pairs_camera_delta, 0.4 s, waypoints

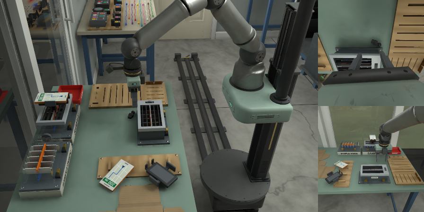R -101 -26 1278, 0 82 57, -16 -56 81, 55. Base. Camera 1674, 1 -81 -58

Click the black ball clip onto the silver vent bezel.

position x=-21 y=+0 z=+22 rotation rx=+3.4 ry=+22.6 rz=+16.1
